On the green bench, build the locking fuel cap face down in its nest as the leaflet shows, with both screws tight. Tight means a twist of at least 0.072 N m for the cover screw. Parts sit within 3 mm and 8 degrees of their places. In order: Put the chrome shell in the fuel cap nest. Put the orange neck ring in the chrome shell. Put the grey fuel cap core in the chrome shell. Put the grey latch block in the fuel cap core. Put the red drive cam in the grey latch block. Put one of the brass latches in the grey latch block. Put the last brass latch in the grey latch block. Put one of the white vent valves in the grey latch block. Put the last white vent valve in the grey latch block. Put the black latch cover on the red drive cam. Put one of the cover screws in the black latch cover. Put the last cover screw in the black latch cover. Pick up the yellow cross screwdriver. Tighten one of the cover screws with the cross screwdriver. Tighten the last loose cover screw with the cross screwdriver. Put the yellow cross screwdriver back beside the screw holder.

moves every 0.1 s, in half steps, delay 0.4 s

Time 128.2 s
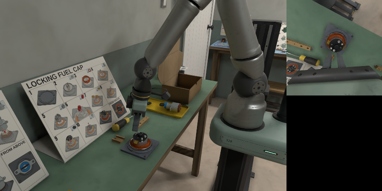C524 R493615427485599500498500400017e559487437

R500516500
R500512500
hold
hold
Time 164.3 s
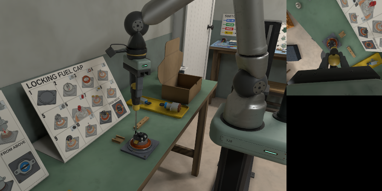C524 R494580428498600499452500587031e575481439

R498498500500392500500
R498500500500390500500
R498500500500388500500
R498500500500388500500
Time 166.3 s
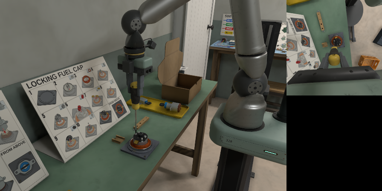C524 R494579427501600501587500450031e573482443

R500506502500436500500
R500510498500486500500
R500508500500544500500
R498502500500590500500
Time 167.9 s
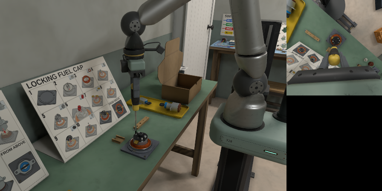C524 R493580427502600500512500401031e573482442

R502502500500612500500
R502502500500612500500
R502502500500612500500
R500502500500612500500
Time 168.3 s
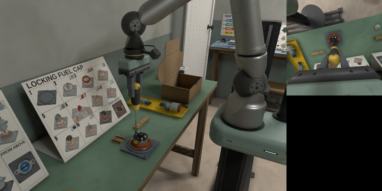C524 R494580428501600499433500426031e573482441

R500502500500612500500
R500502500500612500500
R502502500500612500500
R500502500500604500500
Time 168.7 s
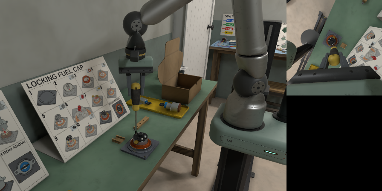C524 R494580428500600498400500502031e574482440

R500502500500566500500
R500502500500524500500
hold
hold
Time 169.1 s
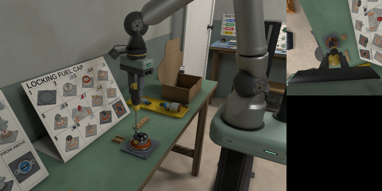C524 R494580428499600499435500576031e575482439

R500496500500494500500
R500492500500484500500
R500492500500446500500
R498496500500408500500
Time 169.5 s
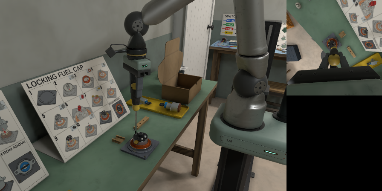C524 R494580428498600499452500588031e575482438

R498498500500392500500
R498500500500390500500
R498500502500388500500e495502511
R498500500500388500500
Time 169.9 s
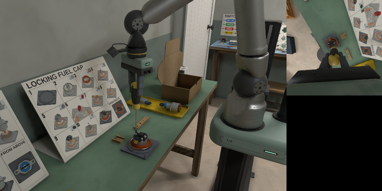C524 R494579428499600499429500570031e576481438

R500498502500390500500
R500500498500388500500
R500500500500388500500
R500500500500390500500
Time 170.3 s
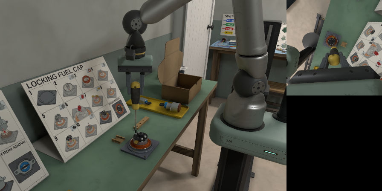C524 R494579428500600498400500493031e575482440

R500500498500390500500
R498500500500388500500
R498500498500388500500
R500500498500388500500
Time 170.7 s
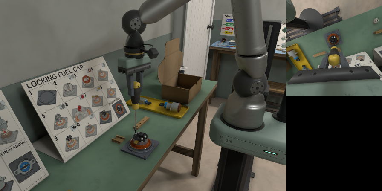C524 R494579428501600499431500427031e574482441

R500500498500388500500
R500500500502390500500
R500498500500390500500e501498510
R502498500500388500500
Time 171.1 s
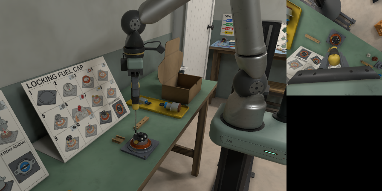C524 R493579427501600500520500402031e573482441

R502500500500388500500
R502500498500388500500
R502500500500388500500
R502500502500396500500
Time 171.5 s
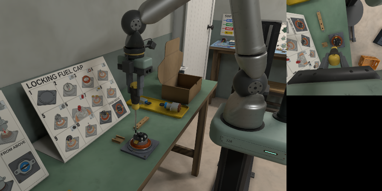C524 R493579427501600501586500450031e573482443

R500506500500436500500
R500510500500486500500
R500508500500544500500
R500502500500590500500
